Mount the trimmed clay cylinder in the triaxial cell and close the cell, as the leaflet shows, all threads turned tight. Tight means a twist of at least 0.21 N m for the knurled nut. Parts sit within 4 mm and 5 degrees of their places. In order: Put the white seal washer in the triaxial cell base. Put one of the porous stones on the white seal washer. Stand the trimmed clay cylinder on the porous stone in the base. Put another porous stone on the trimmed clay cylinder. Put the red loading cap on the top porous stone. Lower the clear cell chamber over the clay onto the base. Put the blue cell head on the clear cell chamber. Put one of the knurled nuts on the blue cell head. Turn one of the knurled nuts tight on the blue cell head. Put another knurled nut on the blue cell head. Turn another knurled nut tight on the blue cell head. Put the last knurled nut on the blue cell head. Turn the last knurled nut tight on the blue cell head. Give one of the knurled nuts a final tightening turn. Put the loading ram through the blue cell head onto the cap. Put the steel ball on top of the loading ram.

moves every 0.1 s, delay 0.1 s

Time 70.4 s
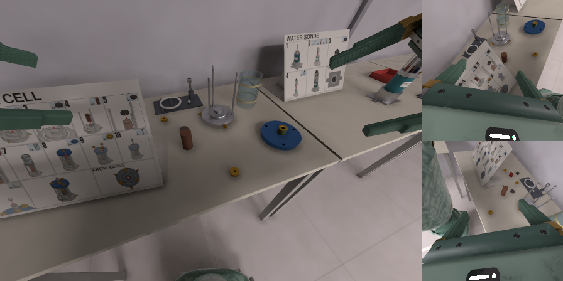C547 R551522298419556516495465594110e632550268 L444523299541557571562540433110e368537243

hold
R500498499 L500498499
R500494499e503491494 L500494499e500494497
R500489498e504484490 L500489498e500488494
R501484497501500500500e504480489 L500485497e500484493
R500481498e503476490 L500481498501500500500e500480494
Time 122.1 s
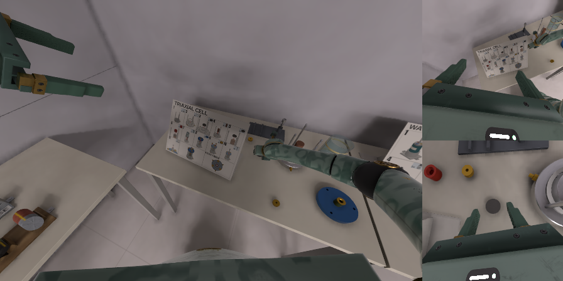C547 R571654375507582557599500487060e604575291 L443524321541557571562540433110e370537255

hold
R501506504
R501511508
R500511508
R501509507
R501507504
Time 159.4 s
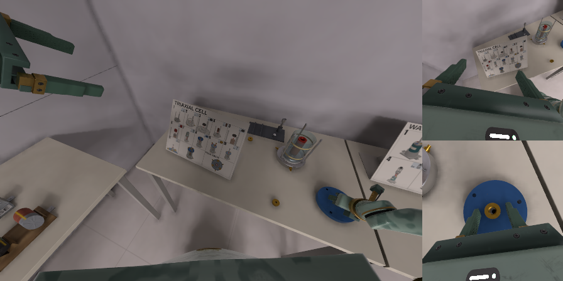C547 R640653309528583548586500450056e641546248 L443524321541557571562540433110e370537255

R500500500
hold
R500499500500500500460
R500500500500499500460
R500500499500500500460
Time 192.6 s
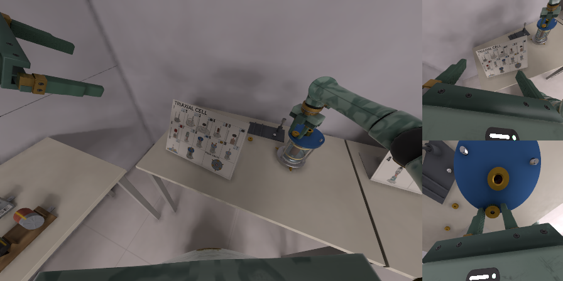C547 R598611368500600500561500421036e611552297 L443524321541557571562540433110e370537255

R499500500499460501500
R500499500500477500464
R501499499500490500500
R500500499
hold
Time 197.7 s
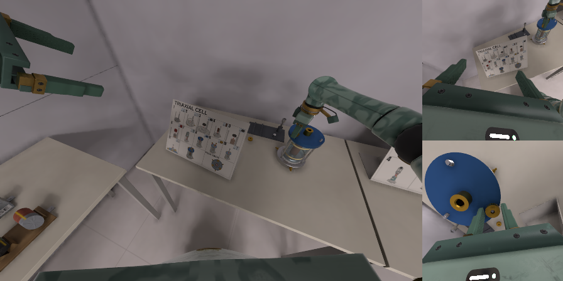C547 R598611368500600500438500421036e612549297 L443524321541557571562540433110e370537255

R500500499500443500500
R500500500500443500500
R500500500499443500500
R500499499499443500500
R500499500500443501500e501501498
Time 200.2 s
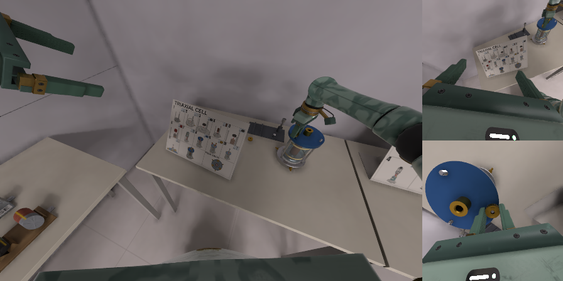C547 R598611368500600500413500451029e611548297 L443524321541557571562540433110e370537255

R500499500501557499500e501492501
R500499500501557499500
R500499500501557499500
R500499500500557500500
R500499500500558500500
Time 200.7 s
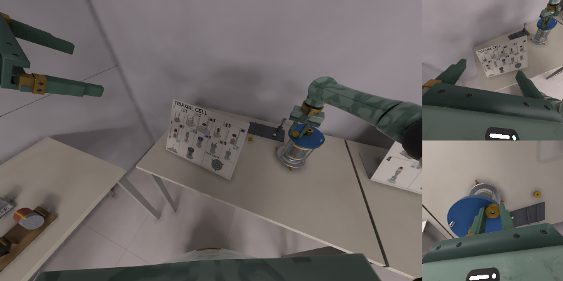C547 R598611368500600500417500556029e612545297 L443524321541557571562540433110e370537255

R500499500501558499500
R500499500500557499500
R500499500500557500500e499491501
R500498500500554499500
R500498500500539499500
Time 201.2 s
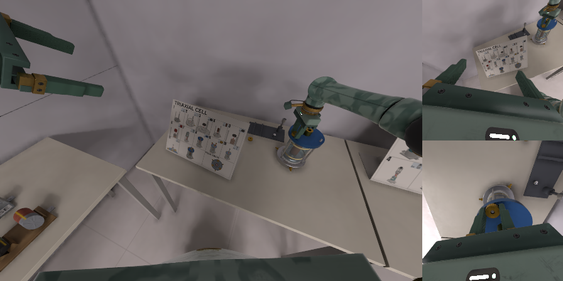C547 R597611368500600500502500600029e611542298 L443524321541557571562540433110e370537255

R500498500501523500500
R500498500501511500500
hold
hold
R500498500500500500513
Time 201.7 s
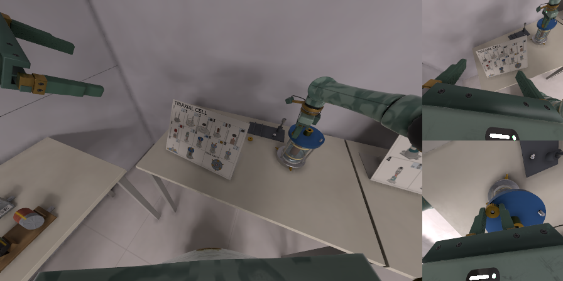C547 R597611368500600500552500585029e611541298 L443524321541557571562540433110e370537255

hold
hold
hold
R500499499
R500493499
R501485499
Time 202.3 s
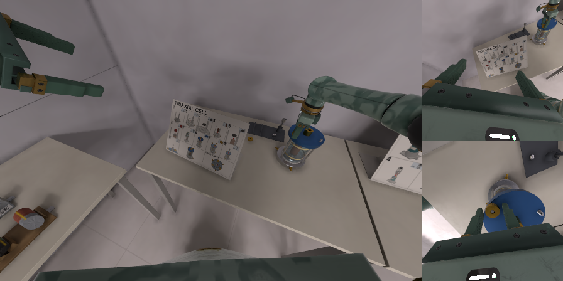C547 R597611368500600500552500585042e611541298 L443524321541557571562540433110e370537255

R500475500
R500469500
R500472500
R500480500
R499488499
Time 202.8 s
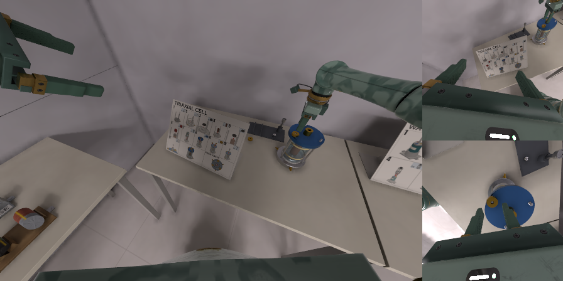C547 R598598368500600500552500585042e613535297 L443524321541557571562540433110e370537255

R500494499
R500497500
R500499500
hold
hold
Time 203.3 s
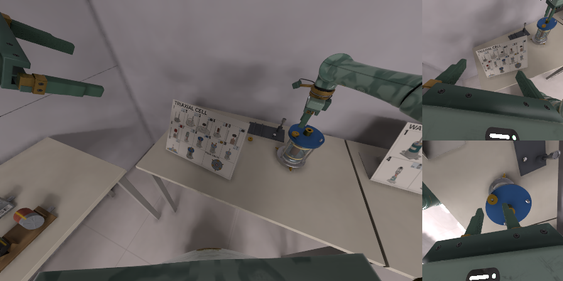C547 R598594368500600500552500585042e613534297 L443524321541557571562540433110e370537255

hold
B502499502
B505498506
B508498511
B512497515
B515495518
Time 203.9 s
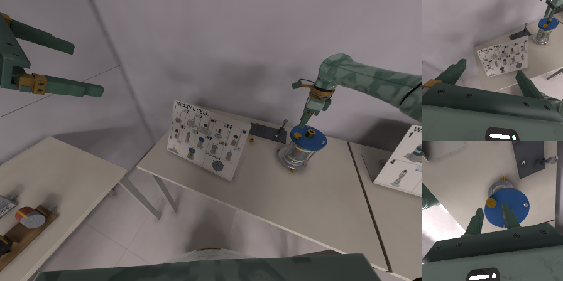C547 R598594368500600500552500585042e613534298 L443524321541557571562540433110e369537255

B518494522
B521494526
B523494529
B525493531
B526492532
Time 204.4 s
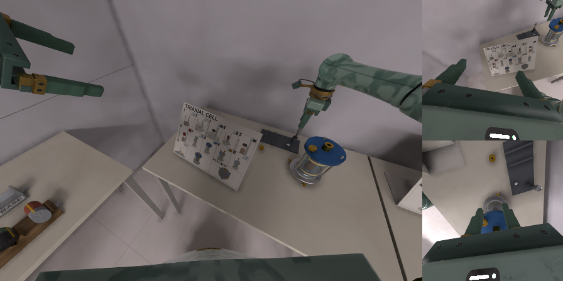C547 R598595368500600500552500585042e613534297 L443524321541557571562540433110e369537255

B527492534
B529492535
B529492535
B528492535
B527492534
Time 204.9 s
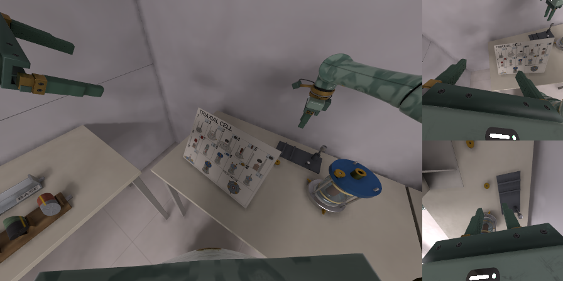C547 R598595368500600500552500585042e613534297 L443524321541557571562540433110e369537254

B526492532
B525493530
B523494528
B520494525
B517494522
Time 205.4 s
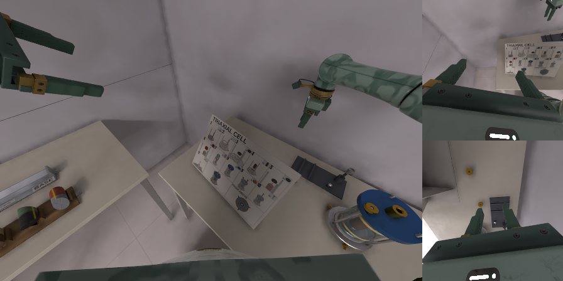C547 R598595368500600500552500585042e612534300 L443524321541557571562540433110e369537254

B515495518
B512497514
B508498510
B504499505
hold
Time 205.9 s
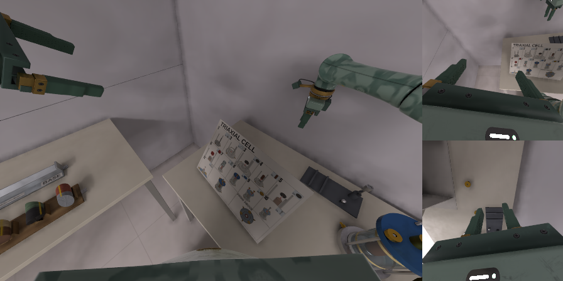C547 R598595368500600500552500585042e613534297 L443524321541557571562539432110e370537254

hold
hold
hold
hold
hold
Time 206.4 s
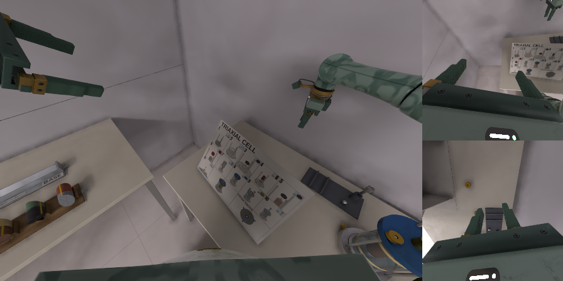C547 R598595368500600500552500585042e613534297 L443524321541557571562540433110e370537255

hold
R500502499 L500501499
R500508500e501513500 L500508500e499507500
R500516500e502524501 L500517501e500516502
R500523500e502524501 L500523501e498520500
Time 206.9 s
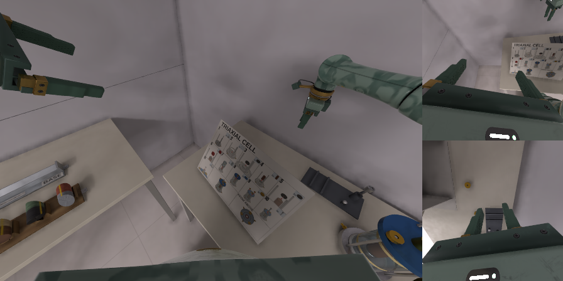C547 R597595368500600500552500585042e613535297 L443524321541557571562540433110e369537254

R500523501e502519501 L500523500e498520498
R501520500e502516501 L500521499e499519500
R500515499e502512501 L500516499e499516502
R500515499e503512501 L500514499e499515502
R500511499e504512500 L500510499e500516506
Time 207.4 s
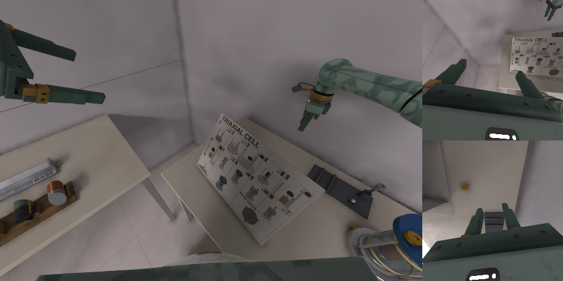C547 R598597366500600500552500585042e615535296 L443526319541557571562540433110e369538252

R500503499 L500504499
hold
hold
hold
hold
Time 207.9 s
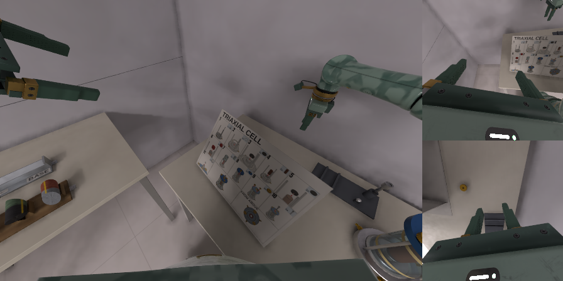C547 R598594365500600500552500585042e616533294 L443524317541557571562540433110e369536252

R496507497500487500510
R492514493500472500500
R489519489500461500500
R486523487500454500500
R485525487499451501500
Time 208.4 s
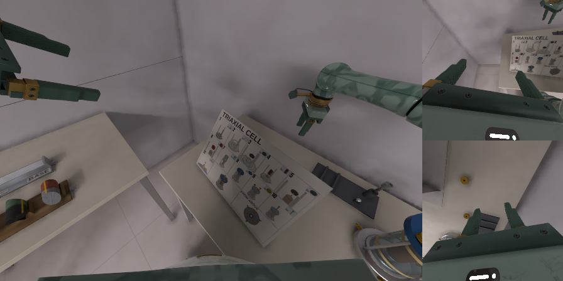C547 R595599363500600500526500597052e617537293 L443524317541557571562540433110e369536252

R485525487499450501500
R485525486500450500500
R485525486500450500500
R485526486500450501500
R485526486499450501500
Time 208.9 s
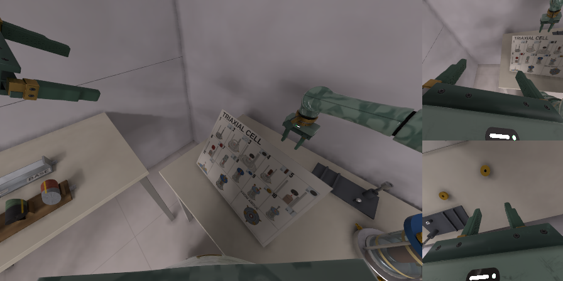C547 R586614354501600500429500570052e619546291 L443524317541557571562540433110e369536252

R485527486500450500500e499513498
R484528485500450500500
R483528484499451501500
R483527485499453501500
R486523488500462500500
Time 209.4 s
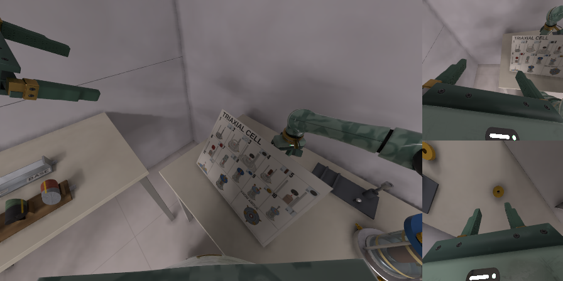C547 R579628347500600500400500491052e618554289 L443524317541557571562540433110e369536252

R490516491500473500500
R494509494500483501500
R497505497500492501500
R499502499500497500500
hold
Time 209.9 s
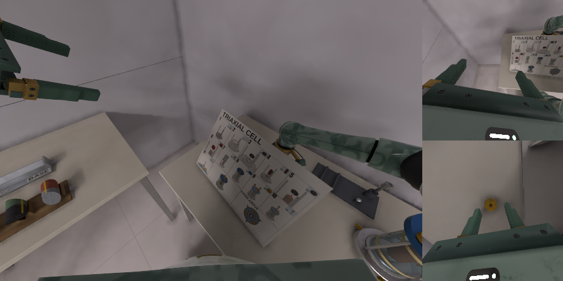C547 R573638342500600500421500439052e617559289 L443524317541557571562540433110e369536252

hold
hold
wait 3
R503505499
R505510499
R504511499
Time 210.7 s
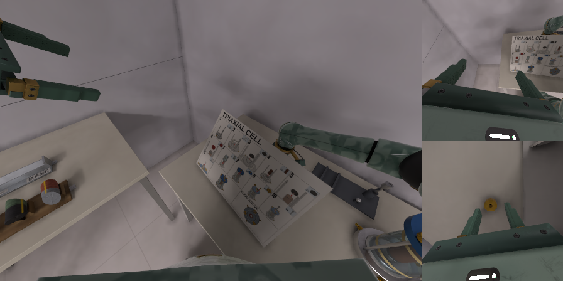C547 R573639342500600500421500438052e616560289 L443524317541557571562540433110e369536252

R501510500
R500507500
R500504500
hold
hold
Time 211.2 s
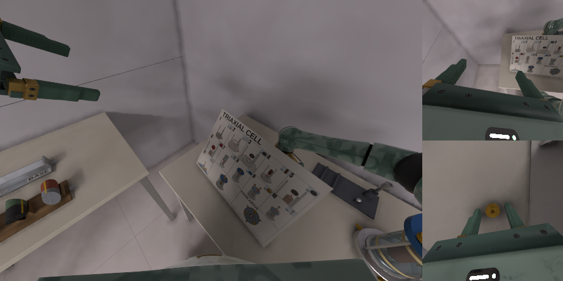C547 R574644342500600500421500438052e616562288 L443524317541557571562540433110e369536252

R500500499501500500460
R500500499500500500460
R500500500500500500460
R500499500500500500490
R500499500500500500490
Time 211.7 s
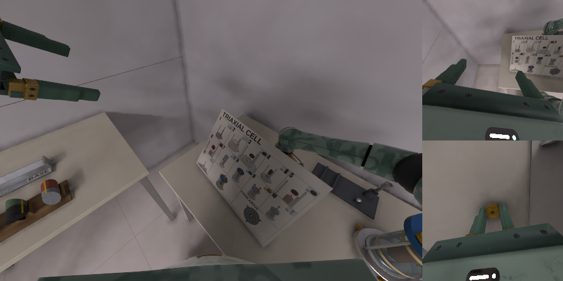C547 R574644342500600500421500438028e616562288 L443524317541557571562540433110e369536252

R500499500500500500490
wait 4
R500487500500499500500
R500472499500496500500
R500458498500484500500 L500499499
R499449498500471500500
